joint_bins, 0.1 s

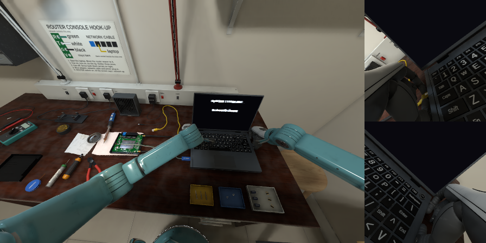R joints 51 59 -58 102 36 -55 50, 553 -326 751, 0 0 -100, 100 -3 0, 10, tips 16 27 107, 17 68 108, 6 35 76. L joints 48 0 -57 85 -7 -89 66, 556 -3 749, 7 1 -100, -98 -20 -7, 0, tips 15 -35 106, 19 -58 109, 5 -41 64. Torso joints 226. Base. Head 3 47. Camera 182 5 1280, 68 4 -73, 6 -100 0

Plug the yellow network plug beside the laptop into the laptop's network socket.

128 128 128 128 128 128 128 26 128 128 128 128 128 128 128 128 128 128 128 128 128 128 128 128 1 128 128 128 128 128 128 128 128 128 128 128 128 128 128 128
